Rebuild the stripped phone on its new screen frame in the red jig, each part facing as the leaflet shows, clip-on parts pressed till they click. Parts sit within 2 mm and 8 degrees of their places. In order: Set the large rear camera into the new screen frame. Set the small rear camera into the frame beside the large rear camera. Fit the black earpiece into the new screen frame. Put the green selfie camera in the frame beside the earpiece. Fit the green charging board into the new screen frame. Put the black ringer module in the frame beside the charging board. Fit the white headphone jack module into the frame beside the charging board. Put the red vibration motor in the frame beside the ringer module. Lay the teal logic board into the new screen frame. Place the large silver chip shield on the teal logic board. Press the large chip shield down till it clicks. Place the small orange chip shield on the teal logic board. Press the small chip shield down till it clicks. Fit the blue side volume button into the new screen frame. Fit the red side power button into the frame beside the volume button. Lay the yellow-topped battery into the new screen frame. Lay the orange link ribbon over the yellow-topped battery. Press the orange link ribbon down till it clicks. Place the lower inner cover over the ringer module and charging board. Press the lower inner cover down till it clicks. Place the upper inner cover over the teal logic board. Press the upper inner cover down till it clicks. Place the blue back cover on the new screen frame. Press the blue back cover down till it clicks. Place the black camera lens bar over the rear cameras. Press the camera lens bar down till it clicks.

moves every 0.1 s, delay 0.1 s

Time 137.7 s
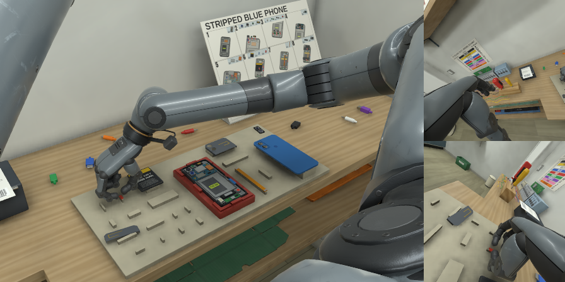C533 R447660439499600500411499454000t517534608i525558609m506544574r487540567e554595446 L434556343501600500590499456096t517513622i529394623m506393625r482393621e465551252

hold
R500501500
hold
hold
Rt500503500i500497500
R500499501t500505500i499495500
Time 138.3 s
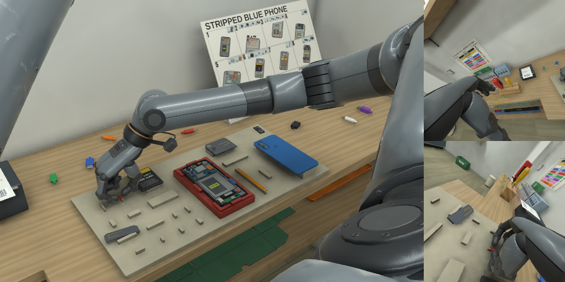C533 R447661439499600500411499454000t517534608i525558609m506544574r487540567e554595446 L434556343501600500590499456096t517513622i529394623m506393625r482393621e465551252

Ri499495500
Rt500504500i499495500
Rt500500499i500499499
R500498500t501503497i500497497m500500498r500500498
R501496500m500500497r500500497
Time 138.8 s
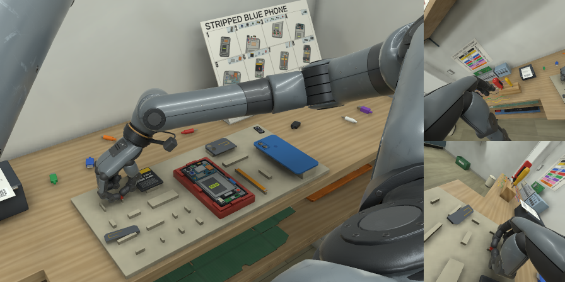C533 R447661439499600500411499454000t517538608i525554609m506544574r487540567e554595446 L434556343501600500590499456096t517513622i529394623m506393625r482393621e465551252

R505491501t501504498m500500497r500500497
R511487503500500499500m500500497r500500497
R523486506498500498500m500500497r500500497
R535487510497500498500m500500497e532488515
R545489513497500498500e540485516
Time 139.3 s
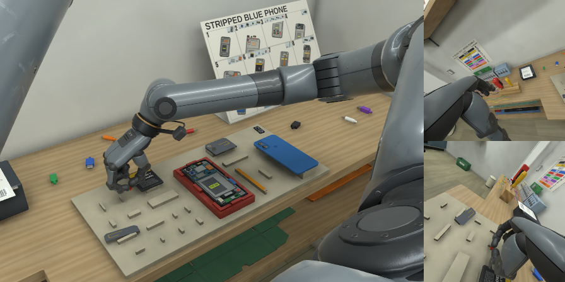C533 R454655441500600499411500454000t517538607i525554609m506544569r487540562e560593449 L433556343501600500590499456096t517513622i529394623m506393625r482393621e465551252

R551492514496500497500m500500498r500501498
R553496515496500497500
R553498515496500497500
R553500515495500496500
R552501514495500496500
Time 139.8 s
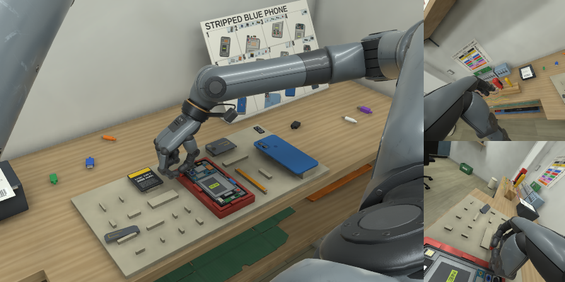C533 R482652449504600493411501454000t517538607i525554609m506544567r487541559e584584456 L434556343501600500590499456096t517513622i529394623m506393625r482393621e465551252

R548503513496500497500
R541505511497500498500
R530507508498500498500
R519508506498499498500
R509508503
